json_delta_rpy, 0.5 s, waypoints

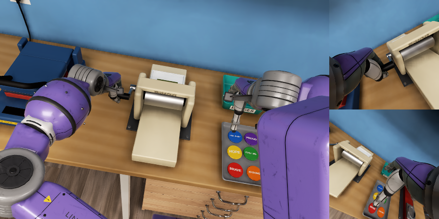R 492 65 292, 0 0 -100, 100 0 0, 96, tips 15 -12 123, 21 106 124, 4 106 125, -13 107 122. L 579 404 142, 1 -17 -99, -100 0 -1, 0, tips 16 -42 123, 17 -55 124, 6 -45 62, -10 -43 56. Camera 54 255 820, 60 -1 -80, 13 -99 11

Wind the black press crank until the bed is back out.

{"right": {"position": {"x": -0.4, "y": -0.4, "z": 0.4}, "rotation": {"roll": 0.0, "pitch": -0.1, "yaw": 0.0}}, "left": {"position": {"x": 20.4, "y": -0.1, "z": 27.5}, "rotation": {"roll": -0.2, "pitch": 0.5, "yaw": -0.1}, "thumb": {"thumb_x": 2.0, "thumb_y": -12.7, "thumb_z": -5.4}, "index": {"index_x": 1.0, "index_y": 9.7, "index_z": -3.4}, "middle": {"middle_x": -0.2, "middle_y": 0.5, "middle_z": 2.2}, "ring": {"ring_x": -0.8, "ring_y": 0.4, "ring_z": 0.6}}}
